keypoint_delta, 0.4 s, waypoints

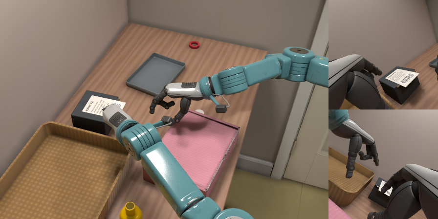R 7 832 839, -49 86 -16, -86 -44 27, 31, tips 15 15 124, 15 78 126, 6 43 74. L -111 819 791, -3 85 52, 73 38 -57, 71, tips 15 12 123, 16 -104 124, 6 -44 74. Base. Camera 960, 1 69 72, 100 -1 0

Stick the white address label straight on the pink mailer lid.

R452535538449478526480477516t500508500i500491500m500500500 L500500500503502497497498503t500500500i500498500m500499500
